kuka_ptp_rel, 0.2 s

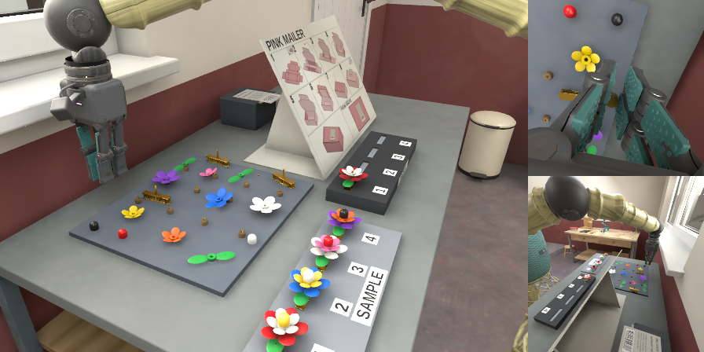R joints 113 11 51 61 -52 -74 -32, 944 -25 93, 0 0 -100, 94 -35 0, 12. Torso joints 525. Base. Camera 594 529 404, 13 -87 -48, -99 -16 1

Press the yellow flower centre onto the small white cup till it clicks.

PTP_REL {A1 3.46, A2 2.56, A3 -0.80, A4 7.16, A5 0.13, A6 1.59, A7 2.76}
GRIP(0.4)
